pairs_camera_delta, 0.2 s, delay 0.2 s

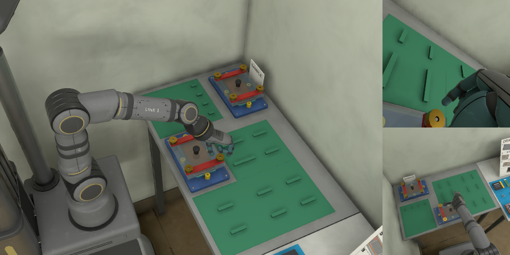R 87 77 1337, 1 66 75, 100 5 -5, 22, tips 12 15 104, 13 64 105, 6 36 62. Base. Camera 1923, 0 -66 -75

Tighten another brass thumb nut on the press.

position x=-26 y=-8 z=-29 rotation rx=-0.1 ry=-13.5 rz=-14.9 grip=+1 thumb thumb_x=+0 thumb_y=+0 thumb_z=+0 index index_x=+0 index_y=+0 index_z=+0 middle middle_x=+0 middle_y=+0 middle_z=+0 | base forward=+0 left=+0 turn_left=+0.0
